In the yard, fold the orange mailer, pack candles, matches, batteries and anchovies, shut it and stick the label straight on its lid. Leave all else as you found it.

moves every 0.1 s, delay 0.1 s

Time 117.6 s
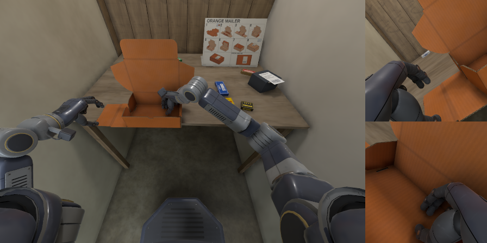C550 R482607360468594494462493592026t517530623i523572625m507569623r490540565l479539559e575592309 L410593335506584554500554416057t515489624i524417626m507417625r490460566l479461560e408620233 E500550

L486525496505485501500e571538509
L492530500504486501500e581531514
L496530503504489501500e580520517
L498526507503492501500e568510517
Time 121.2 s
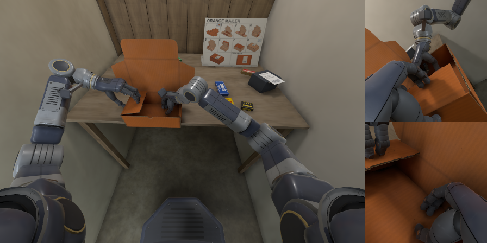C550 R482606360467594495462492592026t518530623i523572625m507569623r490540565l479539559e575592309 L445591354535594502407535496058t515490624i524417626m507416625r490460566l479461560e396587289 E500550

L506509501499501514500t499500501
L506507501500501514500e499487506
L504504501500501509500m500501500e499490504
Lt500495499i499502499m500503499r500500499l500500499e499496501
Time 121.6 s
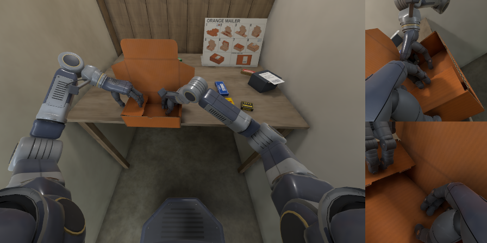C550 R482607360467594495462492592026t518530623i523572625m507569623r490540565l479539559e575592309 L446594355518598501402518497059t515491625i524417626m506418626r490460566l479461560e396582291 E500550

L501501500t501489499i499505499m500506499r500500497l500500497
Lt501482498i499507499m500508498l501500497
Lt501487499i500504500m500506499r500500497
Lt501487499i500504500m500505500r500500497l501499497
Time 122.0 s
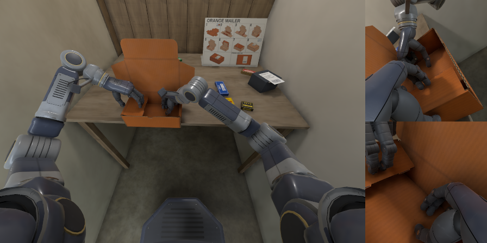C550 R482606359467594494462492592026t518530623i523572625m507569623r490540565l479539559e575592309 L446594354518598501402518497050t515488624i523423625m506422624r490460563l479461557e396582291 E500550

Lt501492499i500501500m500502500
L503501501500500501500t501487499i500502500m500504500r500500497l500500498
Rt497490501i500501500m500504502r500500501 L502503502500501504500t502474495i499508499m500510498r500499498l500499498
R502514498t497488502i500503501m500506502 L501505502500502507500t503461489i499514497m500516495r500499498
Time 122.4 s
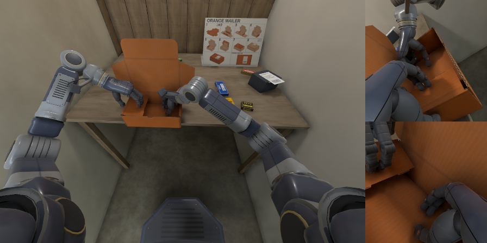C550 R482606360467594495462492592026t518530623i523572625m507569623r490540565l479539559e575592309 L446594355516599501401516497048t515487624i523425625m506423625r490460560l479460554e396581292 E500550

R503505498i500504500m500507502r500500501l500500501 L501506502499502508500m500515495r500499498l500499498
R501496498496502503500t497487502m500508502 L503505502500501508500t502463488i499514497m500516496
R494493496494508506500t498486502m500507502 L504504501500501507500i499513497m499514497r499499498l500499498
R488491494492515509500 L501502499500500507500t501480493i499515496m499515496
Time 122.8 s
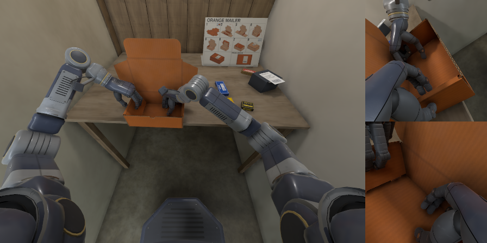C550 R482605358465593492465496594042t515519624i523576625m507576625r490540566l479539560e574592308 L445597355505600500400505499013t517463620i523436623m506435622r490459558l479459552e396578292 E500550

R485491493491518511500t500499500m499500500e488502501 L498503498500500507500t501479492i499516495m499516495
R484493494492518511500t501502500m500499500 L497505499500500506500t501477490i498517494m500517494r500499499
R479497495493518512500 L496506499500500505500t501475490i498515495
R475500495494517513500m500499500 L495507499499499505500
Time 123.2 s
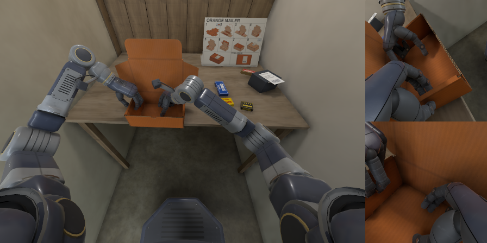C550 R475602356449586492491504600046t515516625i523576625m506577625r490540566l478539560e567595308 L444597355497600501400497500012t516466622i523439623m507437623r490458556l478458551e396577294 E500550

R475501495495515512500 L495507499499499504500
R477501496496513510500 L494508499499500504500t501473489r500499500
R478501498498510507500 L493508499
R480501499499506504500e485498503 L493508499499500503500
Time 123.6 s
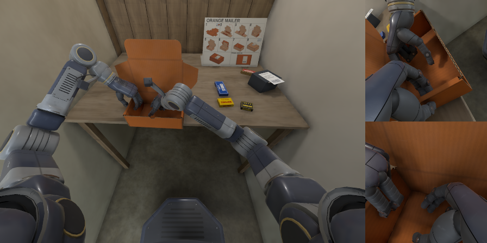C550 R463602355434575499511511599045t515517625i523576625m506576625r490540566l478539560e559599308 L443597355493600501400493500013t516466623i523439624m507437623r490457556l478458551e396576294 E500550

R482502500499503502500 L493509499499499503500
R483502500 L493509499
R484504500 L492509499t503471486i499512496m498515495
R487504500 L492509499
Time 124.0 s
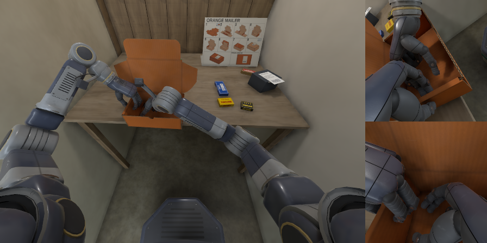C550 R456602355432573501515513598045t515517625i523576625m506576625r490540566l478539560e553597309 L442597355492600501400492499013t516466623i523439624m507437623r490457556l478458551e395575294 E500550

R493503500
hold
hold
R501500500
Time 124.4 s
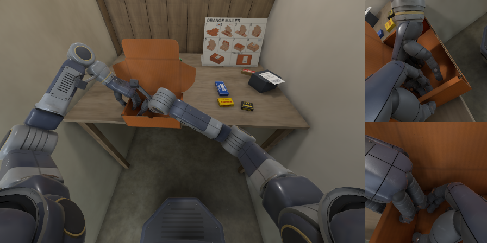C550 R453604355432574501515513598045t515517625i523576625m506576625r490540566l478539560e552597309 L441597355492600501400492499013t516466623i523439624m506437624r490457556l478458551e396575294 E500550

hold
L497508500499500502500
hold
R501500501
hold
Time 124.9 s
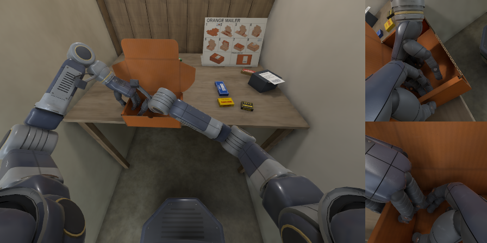C550 R453604355432574501515513598045t515517625i523576625m506576625r490540566l478539560e552597309 L441597355491600501400491500013t517466623i523439624m506437624r490457556l478458551e396575294 E500550

hold
hold
R495500500 L497508499499499497500
R490500500 L496507499499499492500
R488500500 L495506499499500490500
